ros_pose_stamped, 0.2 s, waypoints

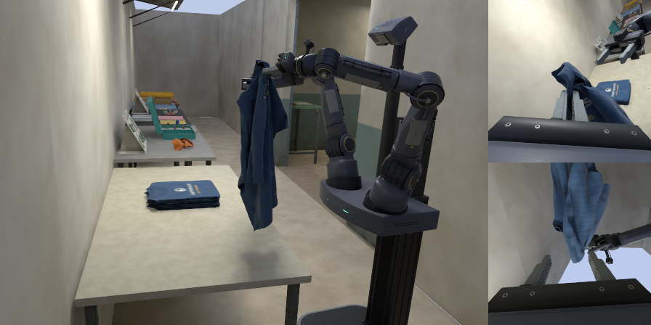R 506 -164 610, 37 93 1, -93 37 0, 66. L 538 36 667, 54 -82 -19, -73 -34 -59, 8. Base. Camera 1054 1293 706, -32 -91 -26, -95 32 4
right_pose: {position: {x: 0.5059, y: -0.1640, z: 0.6100}, orientation: {x: -0.396, y: 0.581, z: 0.400, w: 0.588}}
right_gripper: {position: 0.0660}
left_pose: {position: {x: 0.5378, y: 0.0364, z: 0.6671}, orientation: {x: 0.526, y: -0.564, z: 0.628, w: 0.110}}
left_gripper: {position: 0.0079}
base: {forward: 0.0000, left: 0.0000, turn_left: 0.000}

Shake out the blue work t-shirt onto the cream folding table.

right_pose: {position: {x: 0.5111, y: -0.1489, z: 0.6161}, orientation: {x: -0.397, y: 0.582, z: 0.400, w: 0.587}}
left_pose: {position: {x: 0.5377, y: 0.0362, z: 0.6674}, orientation: {x: 0.525, y: -0.564, z: 0.628, w: 0.111}}
left_gripper: {position: 0.0050}
